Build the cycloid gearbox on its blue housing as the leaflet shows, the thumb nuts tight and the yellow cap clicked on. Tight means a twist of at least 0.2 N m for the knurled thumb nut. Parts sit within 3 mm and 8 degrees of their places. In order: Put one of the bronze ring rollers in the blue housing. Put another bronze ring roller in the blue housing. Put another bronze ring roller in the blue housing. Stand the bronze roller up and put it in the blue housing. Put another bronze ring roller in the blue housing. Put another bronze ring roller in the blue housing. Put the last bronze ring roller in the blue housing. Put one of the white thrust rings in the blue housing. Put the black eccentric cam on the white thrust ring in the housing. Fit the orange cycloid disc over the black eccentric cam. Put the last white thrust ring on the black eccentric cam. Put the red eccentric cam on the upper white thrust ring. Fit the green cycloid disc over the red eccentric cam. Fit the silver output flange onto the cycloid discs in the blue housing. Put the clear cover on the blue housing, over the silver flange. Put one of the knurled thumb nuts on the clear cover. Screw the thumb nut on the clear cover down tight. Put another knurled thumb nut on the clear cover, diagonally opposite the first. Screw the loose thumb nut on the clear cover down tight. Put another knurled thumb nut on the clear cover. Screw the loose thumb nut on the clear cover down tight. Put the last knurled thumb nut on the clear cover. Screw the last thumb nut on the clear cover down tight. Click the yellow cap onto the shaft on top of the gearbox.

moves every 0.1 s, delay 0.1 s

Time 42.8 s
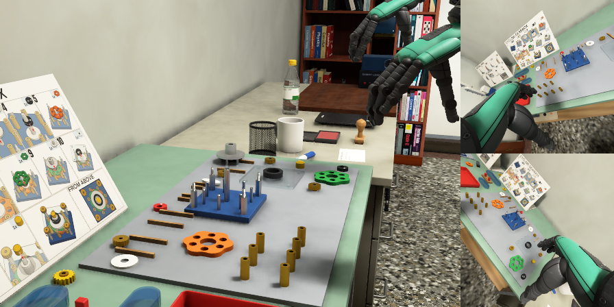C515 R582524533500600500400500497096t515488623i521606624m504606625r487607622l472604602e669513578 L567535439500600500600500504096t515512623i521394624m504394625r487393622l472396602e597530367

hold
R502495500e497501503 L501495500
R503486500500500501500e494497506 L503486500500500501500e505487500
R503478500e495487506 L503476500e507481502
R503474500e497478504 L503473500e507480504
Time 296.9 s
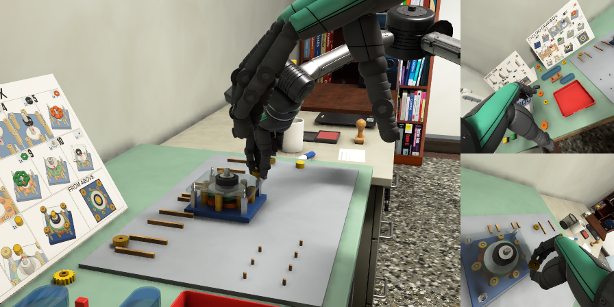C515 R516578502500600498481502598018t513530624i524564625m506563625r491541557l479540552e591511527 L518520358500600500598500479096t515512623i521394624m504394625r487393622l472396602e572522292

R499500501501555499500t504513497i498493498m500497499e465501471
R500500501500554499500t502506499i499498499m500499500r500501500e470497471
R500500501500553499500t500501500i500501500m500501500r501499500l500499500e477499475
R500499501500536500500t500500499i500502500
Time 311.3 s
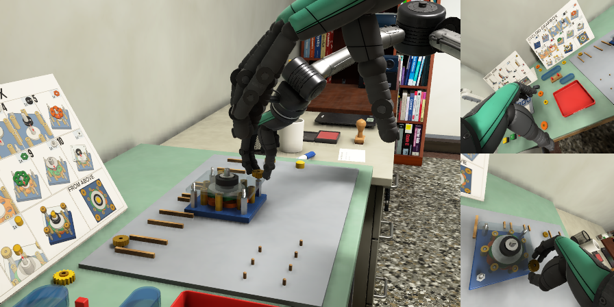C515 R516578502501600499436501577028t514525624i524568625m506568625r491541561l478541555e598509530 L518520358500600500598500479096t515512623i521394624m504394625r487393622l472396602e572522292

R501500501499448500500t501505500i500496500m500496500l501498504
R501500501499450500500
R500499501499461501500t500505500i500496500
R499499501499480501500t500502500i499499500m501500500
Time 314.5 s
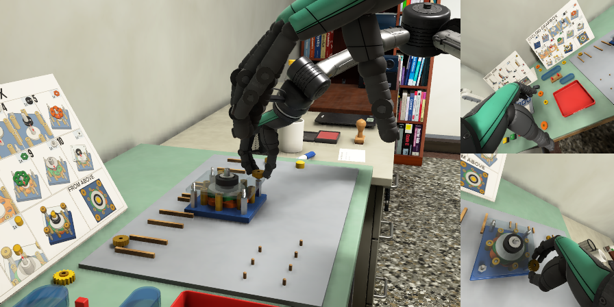C515 R516578502501600499426501567025t515527624i524566625m506567625r490541558l478541552e601509532 L518520358500600500598500479096t515512623i521394624m504394625r487393622l472396602e572522292

R500500501499449501500i500502501m501496501r500499508
R500499501499455501500t500503501
R500499501499473501500t500505500m500500499
R500499500t500502500m500500499
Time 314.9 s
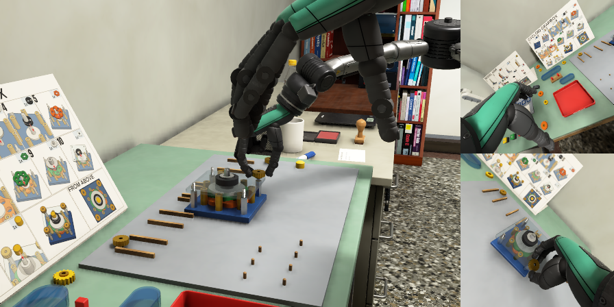C515 R516578503501600499400501505023t515528625i524568626m507565626r490540566l479538560e616517537 L518520359500600500598500479096t515512623i521394624m504394625r487393622l472396602e572522292

Rt501517494i499490497m499490496r500500499l500501498
Rt503528489i498483495m499484494r500500497l501500497
Rt504530487i498483495m499483493
Ri498486496r500500497l501501497
R500499500500509500500r500500497l501500497
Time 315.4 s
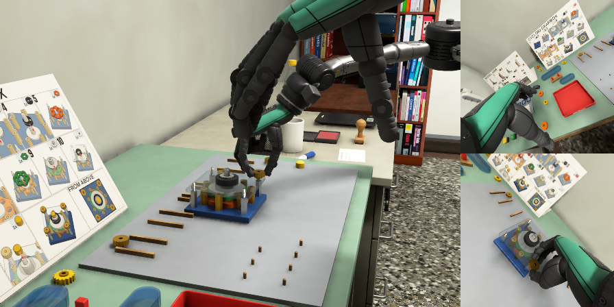C515 R516578503500600499400500502018t514531624i524565625m506563625r490540563l479539557e617518538 L518520359500600500598500479096t515512623i521394624m504394625r487393622l472396602e572522292

R500499499500523500500
R500500499500533500500t505531487i497485495m499484493r500500497l500500498
R500499499500536500500t506534484i497483494m499482492r500500497l500500498e479487493
R499499499501536500500t507537481i496481492m500482491
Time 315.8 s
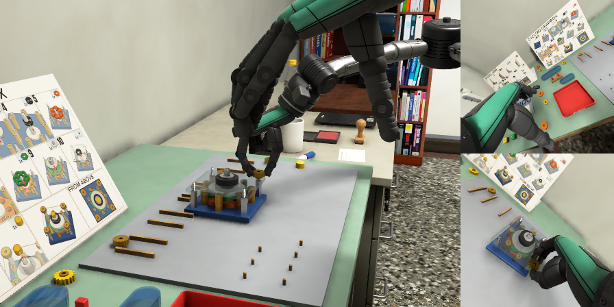C515 R516578503500600498405501530017t514532624i524565625m506562625r491540560l479539554e614517537 L518520359500600500598500479096t515512623i521394624m504394625r487393622l472396602e572522292

R499499500501536500500t507538481i496480493r500501498l500501498
R499499500500536500500t507537482i496481493m500485493
R499499499500536500500t508536482i497482493
R499499499501536499500t510534484i497483494m499486494r499501499l500501499e467488481
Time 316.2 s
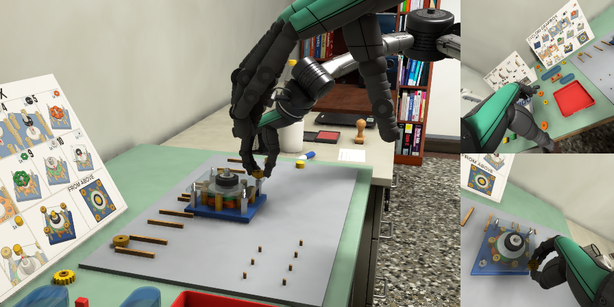C515 R516578503500600498432501573016t511532624i524564625m507561624r491540558l479540552e603512533 L518520359500600500598500479096t515512623i521394624m504394625r487393622l472396602e572522292

R499499500501536499500t511531486i498484494m501487494
R499499501500537500500t512530487i498485495m501488495r499501499l500501499
R499499501500537500500t512529488i498486495r500501499
R499499501500527499500t513527489i497487496m499488495r500502499
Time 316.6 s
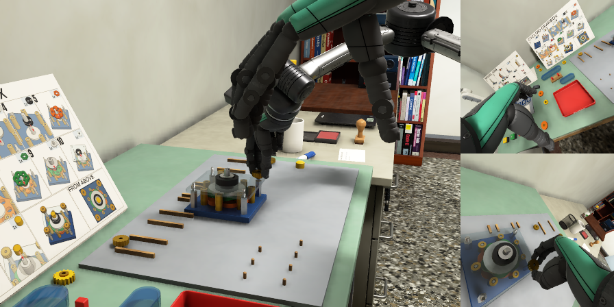C515 R516578502500600499478501597015t509532623i525563625m507561625r490541557l478541551e590509526 L518520358500600500598500479096t515512623i521394624m504394625r487393622l472396602e572522292

R500500500500490500500t514527489m499489495
Rt516527489m499488494
hold
hold
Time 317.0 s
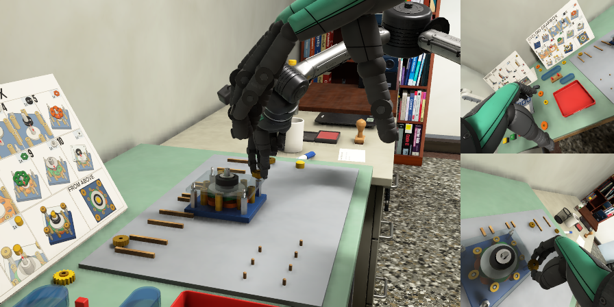C515 R516578502499600499482501598016t511532624i525564625m506561625r490543556l478541551e589509525 L518520358500600500598500479096t515512623i521394624m504394625r487393622l472396602e572522292

Rt512527489i496486495m500490496
R499500501500499500500t508517495i498491497m500494498
R497500501500496499500t501503500i500498500m500499500
R497500501501494499500t500499500i501501500m500501500
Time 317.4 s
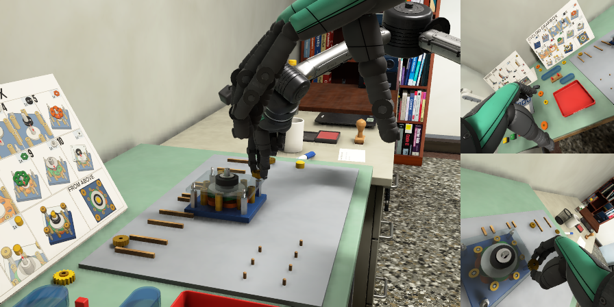C515 R516578502500600499481501598016t512532624i524565625m506561625r490543556l478541551e589509525 L518520358500600500598500479096t515512623i521394624m504394625r487393622l472396602e572522292

R497500500501494499500t500499499i500502500
R498500500500494500500t501499499i500503500m500502499
Rt502499499i500503500m500502499
Rt503494500i500506500m500507500r500498502l500499501
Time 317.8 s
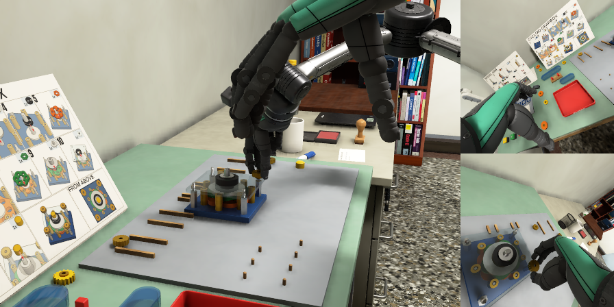C515 R516578502501600499472501596022t510528624i525566625m506563625r490543556l478541551e590509526 L518520358500600500598500479096t515512623i521394624m504394625r487393622l472396602e572522292

Rt505494501i499504500m501509501r500499504l500499503
Ri499502500m501507501r500497505l501497504
R500500500500491500500t502501501i499498500m500501501r500499506l501499506
R500500501500470500500m500498500l500500504
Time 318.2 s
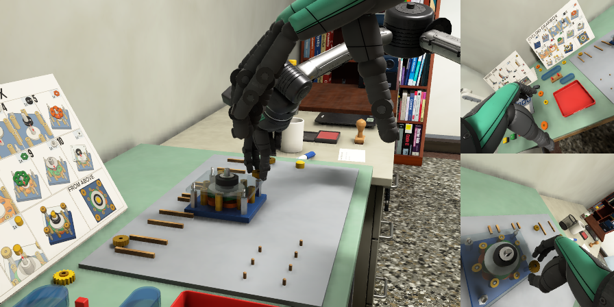C515 R515578502501600499471501596034t514522624i524571625m506571625r490541559l478540553e590509526 L518520358500600500598500479096t515512623i521394624m504394625r487393622l472396602e572522292

R501500501500452500500r500500504l500500503e541508523
R502499501500445500500l500500502
R502499500500444500500t500505500i500496500m500496500r500500503l501500502
R501500500500447500500t500506500i500495500m500495500
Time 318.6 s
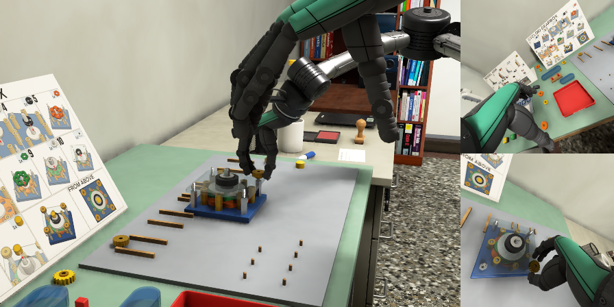C515 R515578502501600500417501555030t515524625i524569625m506569625r490540565l478539558e609515535 L518520359500600500598500479096t515512623i521394624m504394625r487393622l472396602e572522292

R500500500499453501500r500500501e528512508
R500499501499471502500i500495500m500495500
R500499501499489502500t500500499i501500500m500495500
Rt499504499i500499500m500499500
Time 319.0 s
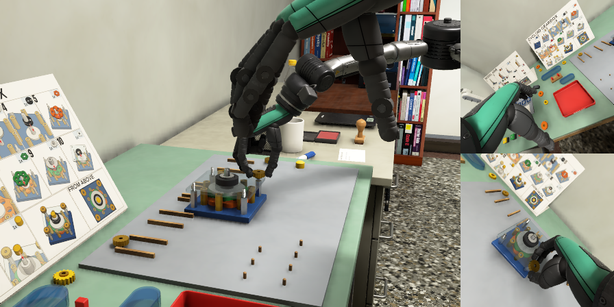C515 R515578502500600500400500505022t516527625i524564625m506565625r490540566l479539559e616517537 L518520359500600500598500479096t515512623i521394624m504394625r487393622l472396602e572521292

Rt501520494i499492497m500493497r500500498l500500499
Rt502533488i497485495m499488494r500500497l500500497
Rt502530489i498487496
R500499500500507499500t503534485i497485494m499486493r500500497
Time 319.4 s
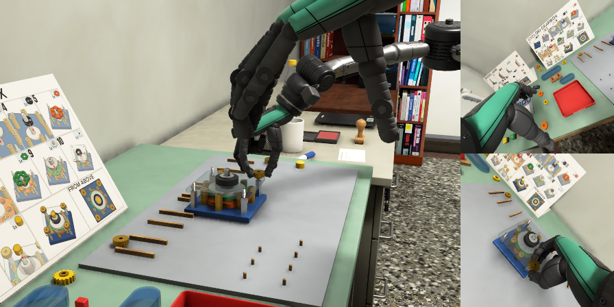C515 R515578502500600499400500503019t516529624i524563625m506563625r490540565l479540558e617518538 L518520358500600500598500479096t515512623i521394624m504394625r487393622l472396602e572521292

R499499500500521499500t503536483i497482493m500484492r500500497l501501498
R499499500501532500500t504538481i497480492m500483491l501501498
R499499501501536500500t506539480r500500497l501501498e478487492
R499499502500536500500t508537482i497482493r500500497l500500498
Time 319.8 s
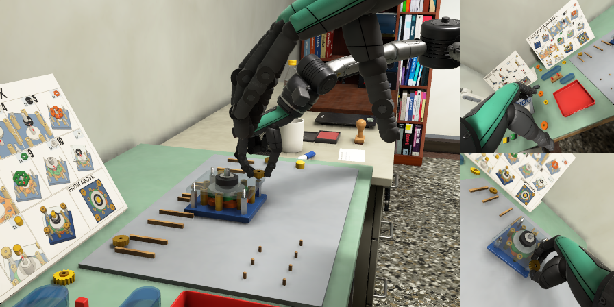C515 R516578502501600499404501529017t512531624i524562625m506563625r490540561l479540555e613516537 L518520358500600500598500479096t515512623i521394624m504394625r487393622l472396602e572521292

R499499502500536500500t511534484i496485494m499483492l500500498
R500499502501537500500t514531487i496488495m498484492r500501497l500500498
R500499502501537500500t517528489i496491496m498486494l500501498
R501500501500497500500t519525490i496492497
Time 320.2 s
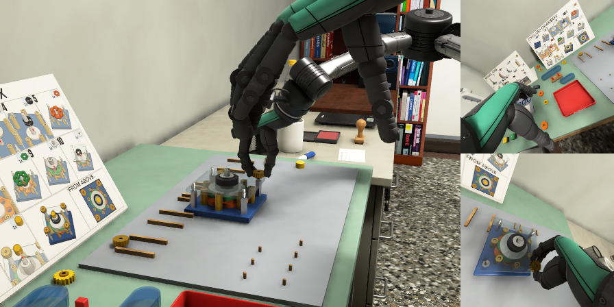C515 R515578502500600499431501572015t505532623i526559624m507565625r490540558l479540553e602512532 L518520358500600500598500479096t515512623i521394624m504394625r487393622l472396602e572522292

Rm499485494r499501499
R502499502t520526490l500501499
Ri496488496r499501499
hold
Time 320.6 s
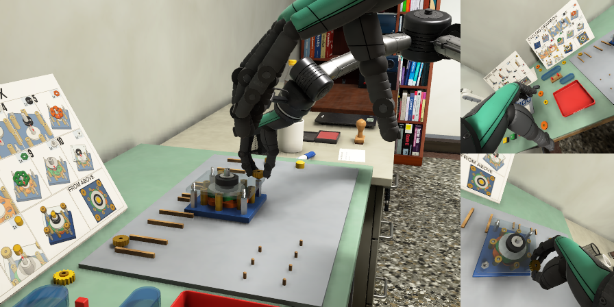C515 R515578502500600499429501570017t510531624i525562625m506564625r490542557l478542551e602513533 L518520359500600500598500479096t515512623i521394624m504394625r487393622l472396602e572522292

Rt514523492i497489496m500488495r500501499
R501500501500498500500t506510498i499495499m500495498r500501500
R501499502500495499500t499500500i501500500m501500500r500500501
R501499502500494499500t500499500i501501500m500501500
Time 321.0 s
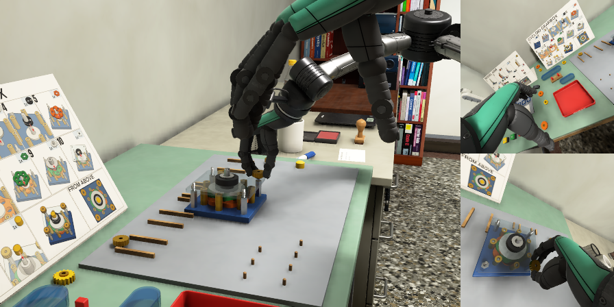C515 R515578502500600499427501569018t510530624i524562625m506564625r490542556l478542551e603513533 L518520358500600500598500479096t515512623i521394624m504394625r487393622l472396602e572522292

R501499501500494500500t500499500i500501500m500502500r500499500
R501499500500496500500t500499500i500502500m499503500
Rt500496499i499504499m500505500r500499500l500500501
R500500500t502493499i499507499m500505500r500499502l500498503
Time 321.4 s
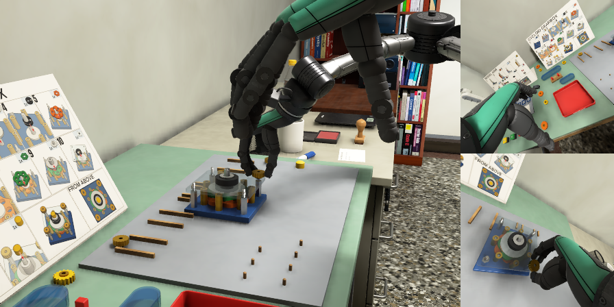C515 R516578502501600499422501563022t510528624i525565626m506566625r490542556l478542551e605514534 L518520358500600500598500479096t515512623i521394624m504394625r487393622l472396602e572522292

Rt504495500i499505500m501503500r500499506l501497504
Rr500500505l500499503
Rt503500501i499500501r500500504l501498503
Rr500500502l501498503
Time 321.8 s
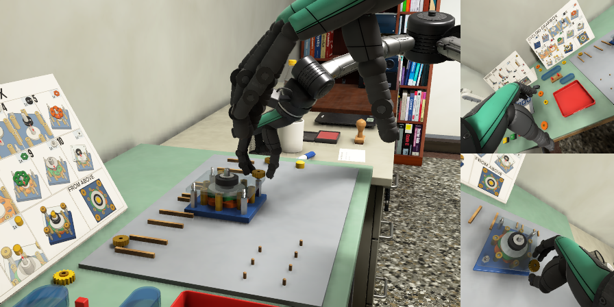C515 R516578502501600499422501563033t513523624i524571625m506571625r490540561l478540554e605514534 L518520358500600500598500479096t515512623i521394624m504394625r487393622l472396602e572522292

R500500500r500500502l501498503
Rr500500502l500500502
Rr500500502
Rr500500502l500501501
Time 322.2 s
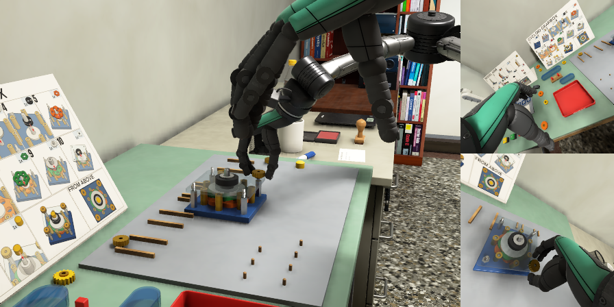C515 R516578502501600499422501563033t515523624i523571626m506571625r490540565l478539558e605514534 L518520358500600500598500479096t515512623i521394624m504394625r487393622l472396602e572522292

Rr500500502l500500501
R500496499l500500501
R500486499
R500473500e504490499
R500461500e506487499
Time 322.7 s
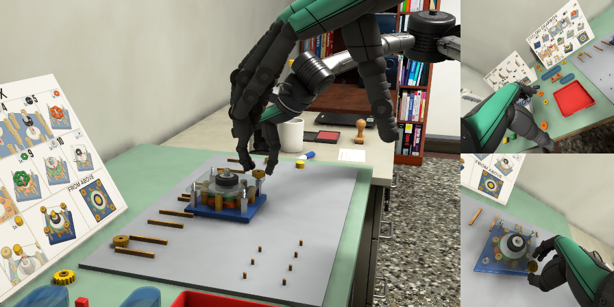C515 R515574502501600499422501563033t515523624i523571626m506571625r490540566l478539559e605513534 L518520359500600500598500479096t515512623i521394624m504394625r487393622l472396602e572522292

R498458497500499500500e502487497
R491468491500498500500e492487493
R481482484500496500500t500497500i500503500m500503500
R472498476500494500500
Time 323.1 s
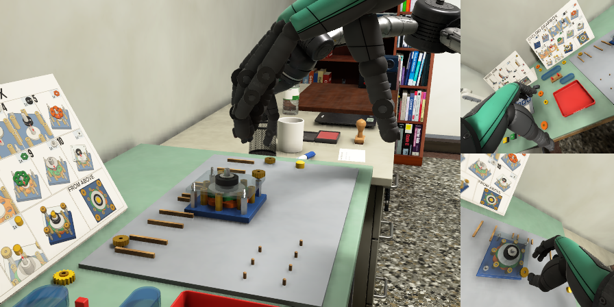C515 R513560500500600499421501561033t515523624i523571626m506571625r490540566l478539559e605508533 L518520358500600500598500479096t515512623i521394624m504394625r487393622l472396602e572522292

R466512470500493500500
R462516467500492500500
R460517466500492500500
R460517465500492501500
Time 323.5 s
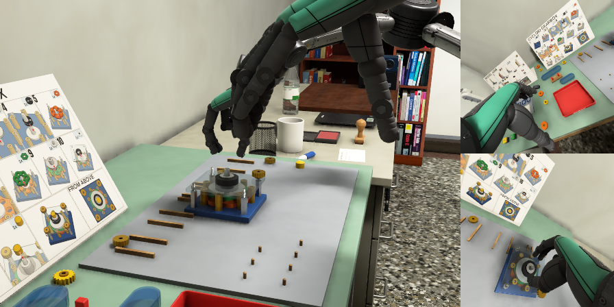C515 R498564488502600499415502552038t515520624i523573626m506574625r490540566l478539559e591505525 L518520358500600500598500479096t515512623i521394624m504394625r487393622l472396602e572522292

R461517465500492501500
R461516465500492501500e466506467
R460517465500492501500
R460517465500492501500
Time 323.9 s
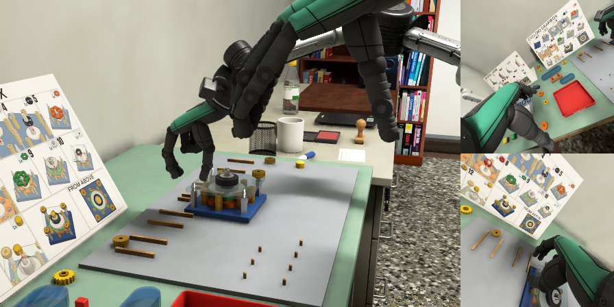C515 R478572471502600500409502541038t515520624i523573626m506574625r490540566l478539559e571508508 L518520358500600500598500479096t515512623i521394624m504394625r487393622l472396602e572522292

R461517466500492501500
R461516467500492502500
R464516469500493502500
R470516473500494501500
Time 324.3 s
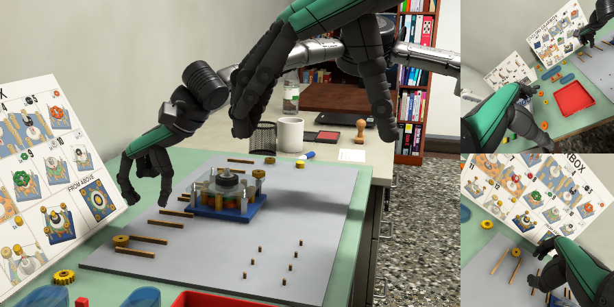C515 R464578459502600500405502531038t515520624i523573626m506574625r490540566l478539559e562514495 L518520358500600500598500479096t515512623i521394624m504394625r487393622l472396602e572522292

R478516480500495501500
R487515489
R494512497
R498506500
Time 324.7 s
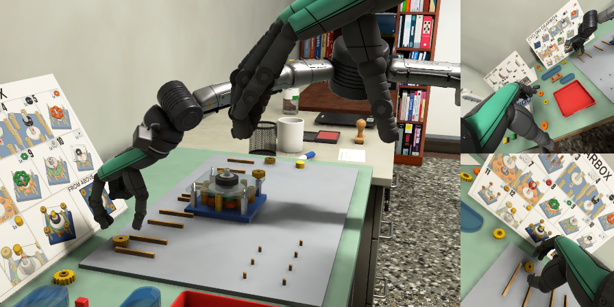C515 R455585452502600500403502526038t515520624i523573626m506574625r490540566l478539559e556523481 L518520358500600500598500479096t515512623i521394624m504394625r487393622l472396602e572522292

hold
R500500500
hold
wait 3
R501507502500499500500
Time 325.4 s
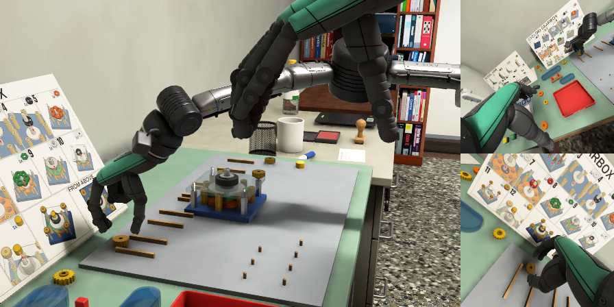C515 R455586452501600500403501526038t515520624i523573626m506574625r490540566l478539559e556524480 L518520358500600500598500479096t515512623i521394624m504394625r487393622l472396602e572522292

R501514503
R500516502
R500511501
R500506500
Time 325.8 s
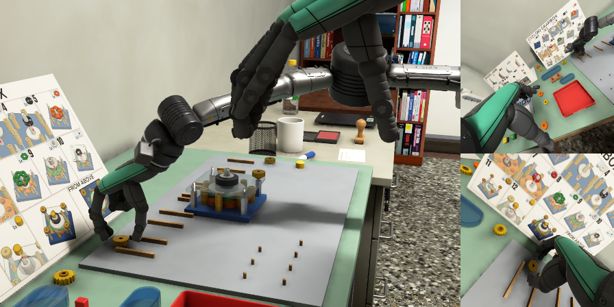C515 R455590453501600500403501525038t515520624i523573626m506574625r490540566l478539559e556526481 L518520358500600500598500479096t515512623i521394624m504394625r487393622l472396602e572522292

hold
hold
Rt500504500i500496500m500498500
Rt500506500i500494500m500495500
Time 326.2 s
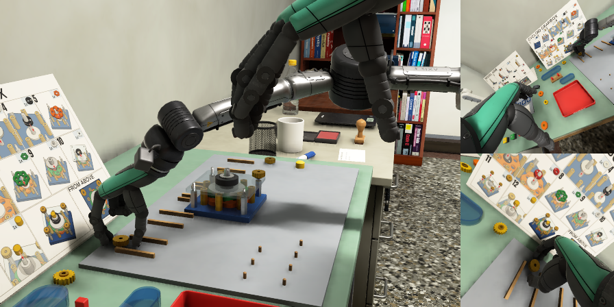C515 R455592453501600500403501525038t515520624i523573626m506574625r490540566l478539559e555527481 L518520358500600500598500479096t515512623i521394624m504394625r487393622l472396602e572522292

hold
Rt500505500i500493499m500495500
Rt500504500i500493499m500495500
Rt500504500i500494500m500495500
